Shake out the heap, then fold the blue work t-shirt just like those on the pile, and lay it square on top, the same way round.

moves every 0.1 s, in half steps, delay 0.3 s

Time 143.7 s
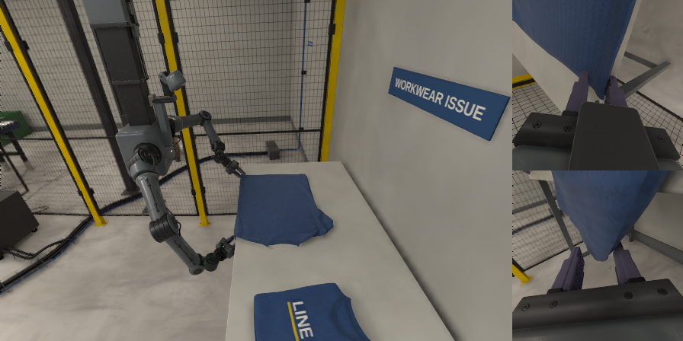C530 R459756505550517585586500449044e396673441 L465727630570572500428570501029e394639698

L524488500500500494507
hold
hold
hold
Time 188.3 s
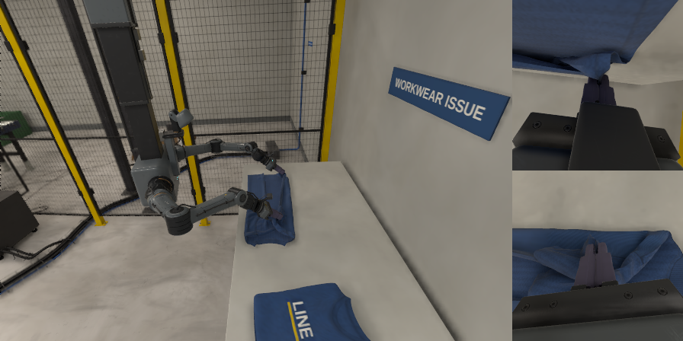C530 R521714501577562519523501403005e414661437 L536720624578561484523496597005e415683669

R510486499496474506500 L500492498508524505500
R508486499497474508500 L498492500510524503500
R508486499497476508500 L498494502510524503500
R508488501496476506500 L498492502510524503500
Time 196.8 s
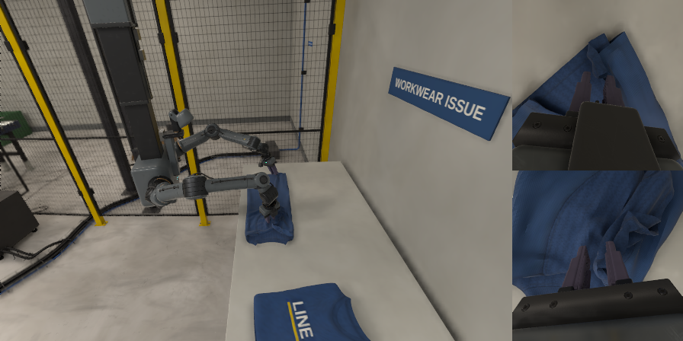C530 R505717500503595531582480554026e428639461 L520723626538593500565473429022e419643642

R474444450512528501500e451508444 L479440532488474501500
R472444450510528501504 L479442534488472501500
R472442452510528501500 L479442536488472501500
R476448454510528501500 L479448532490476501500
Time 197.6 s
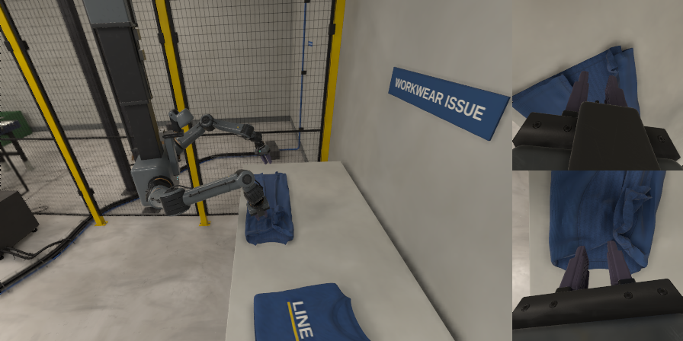C530 R494698483515591540595475521030e410643442 L510704637538592500583466456028e409632654

hold
hold
hold
hold
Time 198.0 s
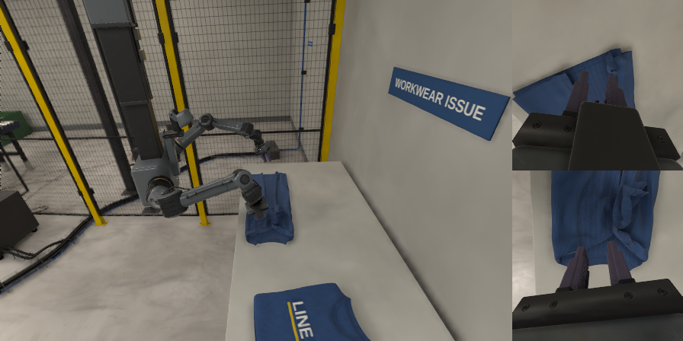C530 R494698483515591540595476521030e410643442 L510703637537593500584466457031e409632654

R507502509500516504503
R514504519498532506500
R516506521499536508500
R516504521501536508505
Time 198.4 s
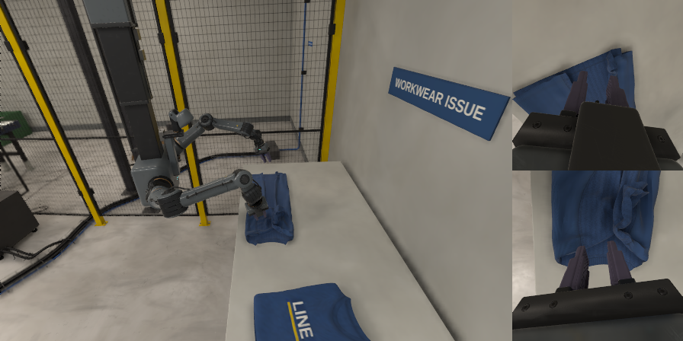C530 R495698484515591539596477516030e411643442 L510703637537593500584466457031e409632654

R516504521500536506500
R516506519498536506500
R516506519501534508500
R516504521501534508500
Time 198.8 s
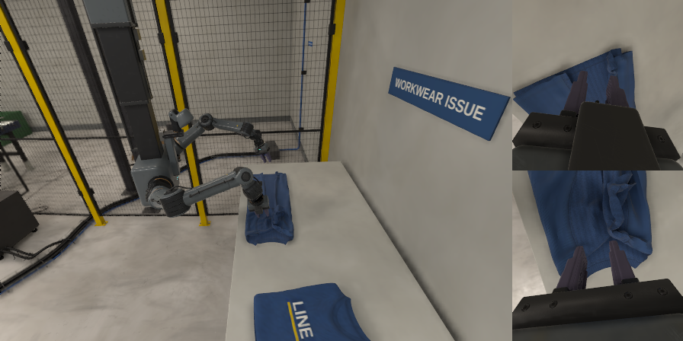C530 R498699488520592534598482489035e413643443 L510703637537593500584466457031e409632654

R516504521498536506500
R514506519498536506504
R514506519501534508500e516490521
R514506519501534508505e518486525
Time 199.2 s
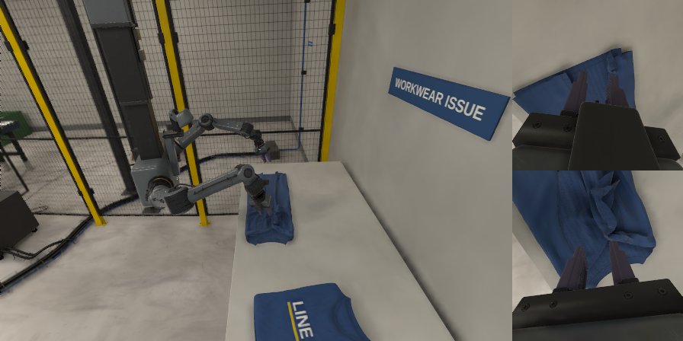C530 R502700493523593527592488462035e417642447 L510703637537593500584466457031e409632654

R514504521499536508500
R514506521498536506500
R516506519500536506500
R514504519501536508503
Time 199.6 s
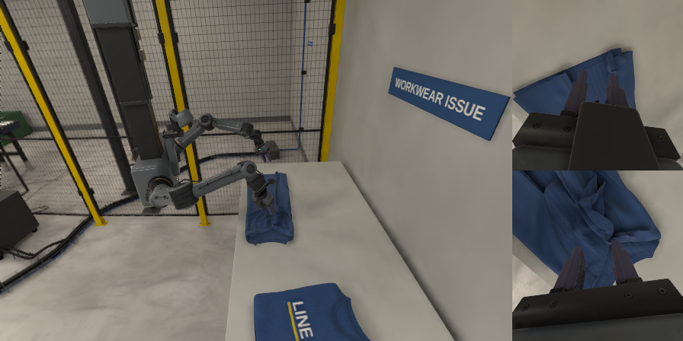C530 R505702497524595520579493439040e421640452 L509703637537593500584466457031e409632654

R514506519499534508500
R514506519498534506500
R514506521500536506500
R514504521501536508503
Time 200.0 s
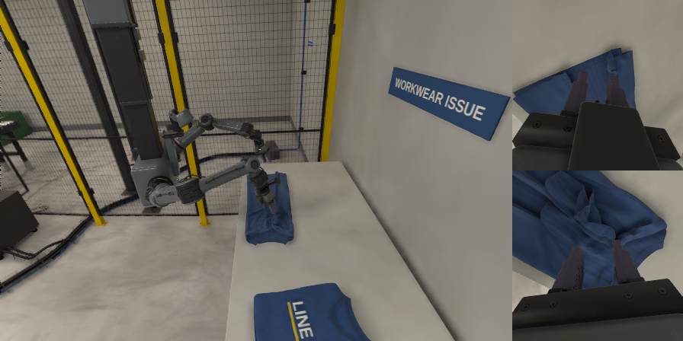C530 R508703502523596513559497420043e426639459 L509703637537593500584466457031e409632654

R512506519499534508500e522490544
R512506521499534508500e516482549
R514504521501536508500e518488549
R514504521500536506500e520496547
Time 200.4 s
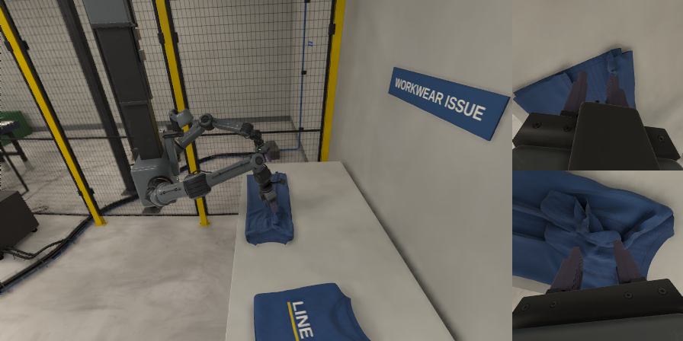C530 R511704506520598507535499406046e431638468 L509703637537593500584466457031e409632653

R512506519498534506500e520494551
R512508519499532508503e518496553
R511524513500520504500e517506531
R510540505
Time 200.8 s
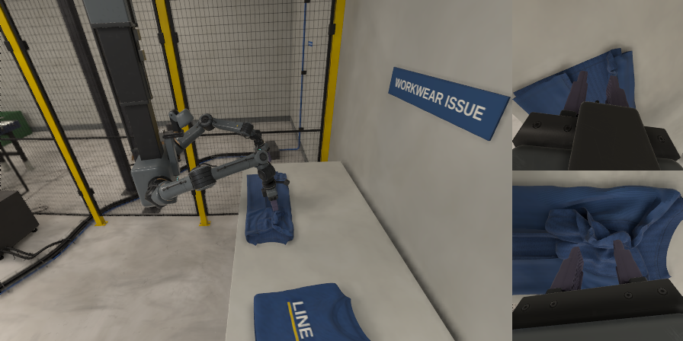C530 R513705511516599501509500400046e435636479 L509703637537593500584466457031e409632653

R508546501
R508546503500500500500
R510548503
R510544505
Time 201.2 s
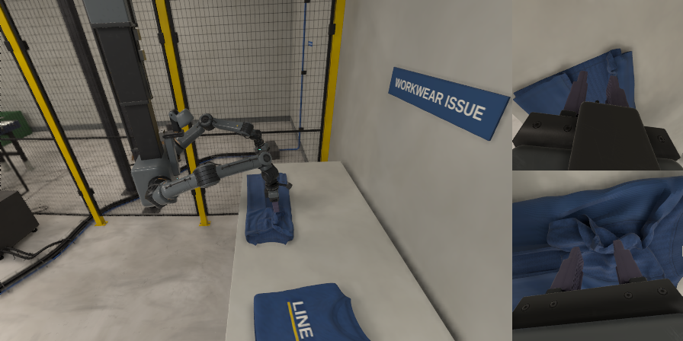C530 R516713513514599500500500400049e438638483 L509703637537593500584466457031e409632653

R506526502
hold
R500500500500500500497
hold
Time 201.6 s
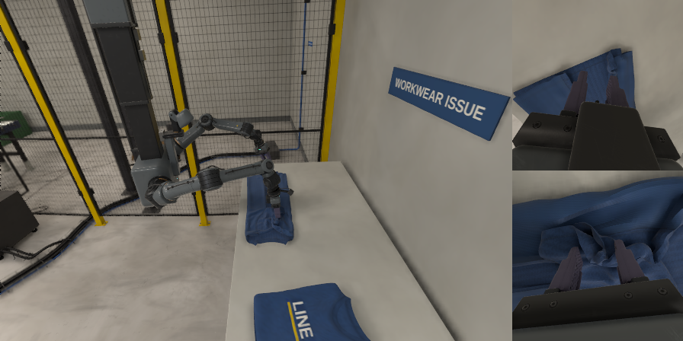C530 R518722514514599500499500400049e441643483 L510703637537593500584466457031e409632653

hold
R500500500500500500496
R500500498500500500509
hold
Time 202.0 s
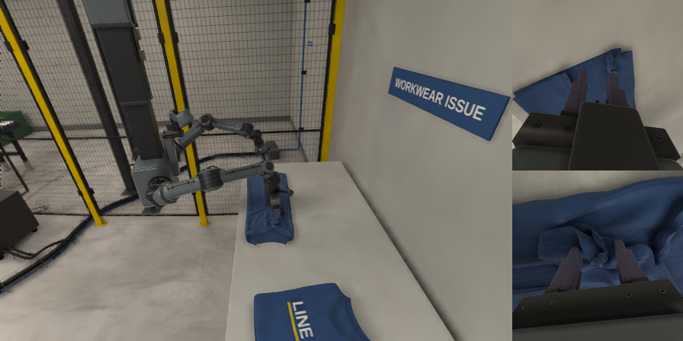C530 R518722514514599500499500400049e441643483 L510703637537593500584466457031e409632653

hold
hold
hold
R500500500500500500490
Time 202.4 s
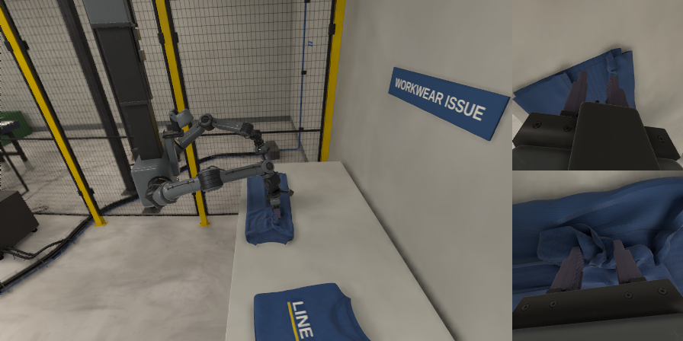C530 R518722514514599500499500400048e441643483 L509703637537593500584466457031e409632653

R500500500500500500490
R500500500500500500490
hold
R500500500500500500490
R500500500500500500490
R500500500500500500490
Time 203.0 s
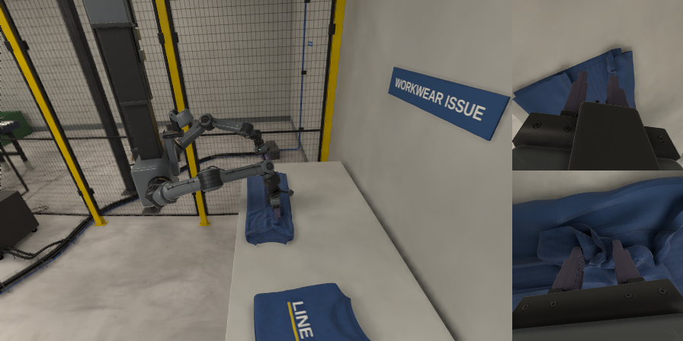C530 R518722514514599500499500400038e441643483 L509703637537593500584466457031e409632653

hold
R500500500500500500497
hold
hold
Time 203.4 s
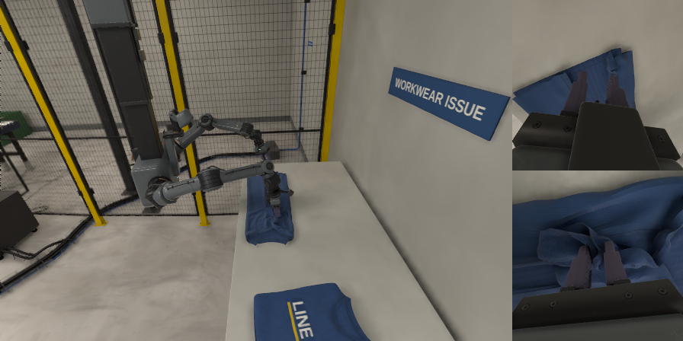C530 R518722514514599500499500400023e441643483 L509703637537593500584466457031e409632653

hold
R500500500500500500490
R500500500500500500490
R500500500500500500495
R500500500500500500495
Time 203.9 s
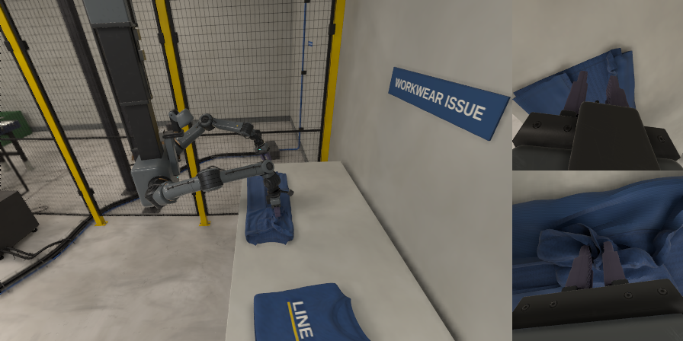C530 R518722514514599500499500400009e441643483 L509703637537593500584466457031e409632653

R500500500500500500495
hold
hold
hold
hold
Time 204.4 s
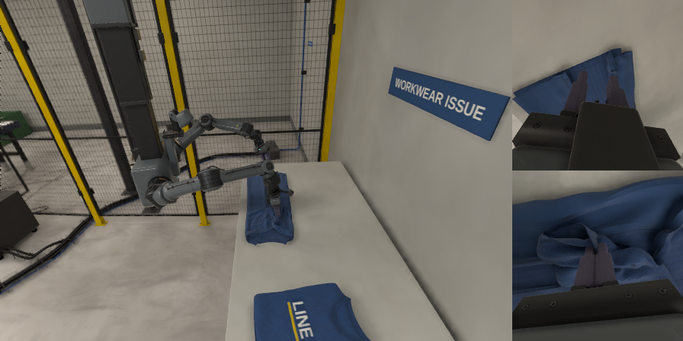C530 R518722514514599500499500400004e441643483 L509703637537593500584466457031e409632653

R500500500500500500490
hold
hold
hold
hold
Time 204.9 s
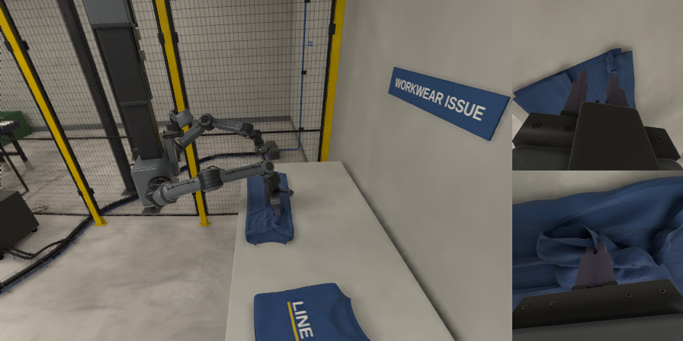C530 R518722514514599500499500400003e441643483 L509703637537593500584466457031e409632653

R494486500500500498500
R488474499
R486470497500500496500
R486470497
R488468499500500498500
R486472499500500498500
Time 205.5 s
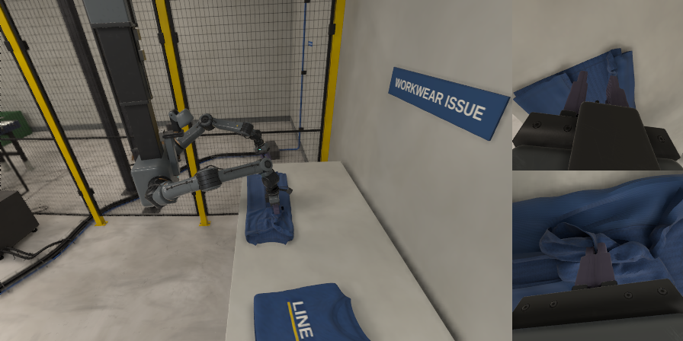C530 R516717513516599500499500400003e438641480 L510703637537593500584466457031e409632653

R480482496500500494500
R473490494501500490500
R469494494501500488500
R469494494499500488500
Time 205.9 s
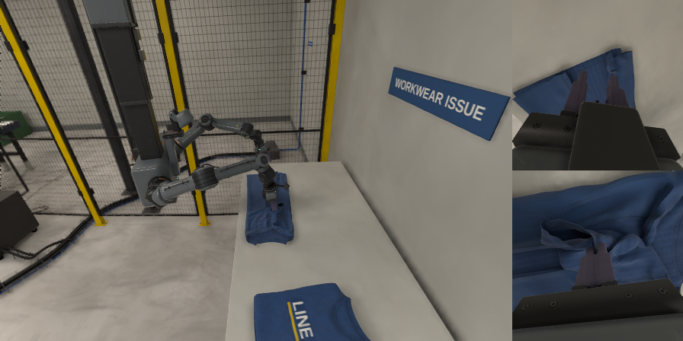C530 R512711513519598500499500400003e435637476 L510703637537593500584466457031e409632654

R469494494499498488500
R472496496501498488500
R474504496501500490500
R473512494499500490500
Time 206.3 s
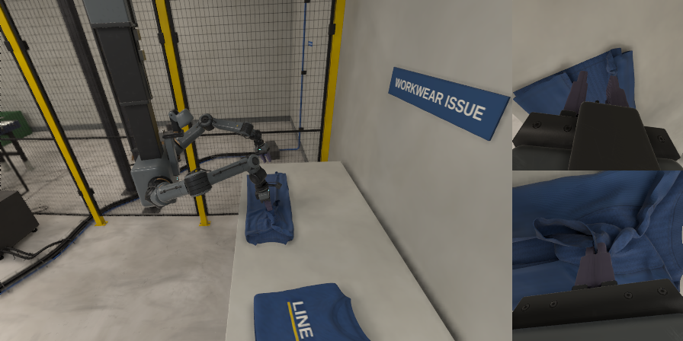C530 R505710511528596500500500400003e429637465 L509703637537593500584466457031e409632653

R476516496499500488500
R476518496501500488500
R476518496501500488500
R476514496499500490500
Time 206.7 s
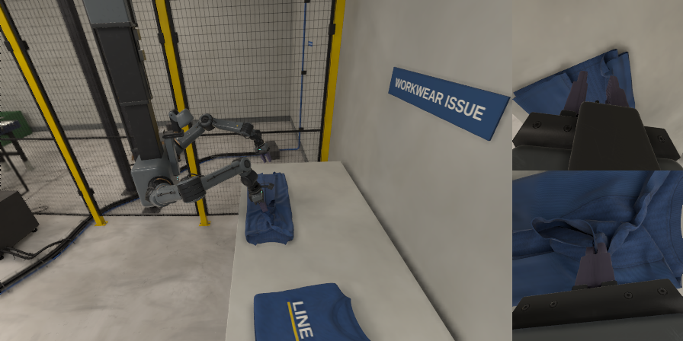C530 R499712510537593500500500400003e425639457 L509703637537593500584466457031e409632653

R486508497500500494500
hold
hold
hold
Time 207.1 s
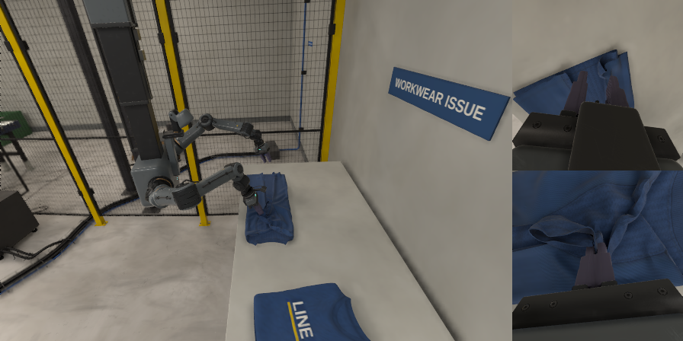C530 R495715510544590500500500400003e421642451 L509703637537593500584466457031e409632653

hold
hold
hold
hold
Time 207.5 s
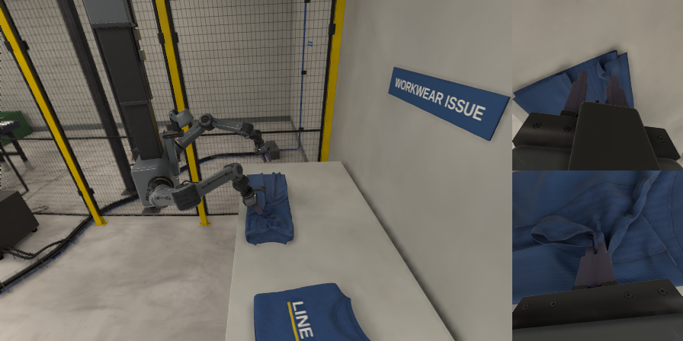C530 R495715510544590500500500400003e421642451 L510703637537593500584466457031e409632653

R502506498499500486500
R502512496498500474500
R500514496500500472500
R500512496500500470500
R502510498500500470500
